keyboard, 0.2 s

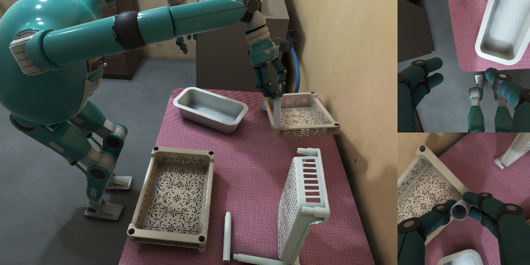R 218 476 675, 40 83 -39, -71 1 -71, 8, tips 0 -16 145, 12 7 145, -12 12 146. L -37 471 964, 19 96 18, -30 24 -93, 56, tips 0 37 145, 12 -36 146, -12 -36 146. Camera 1475, 0 68 73, 100 0 0

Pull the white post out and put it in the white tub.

R> a7 r26 w21 q4 x8 middle 0 -1 -1 L> d19 f13 s9 i4 e4 l3
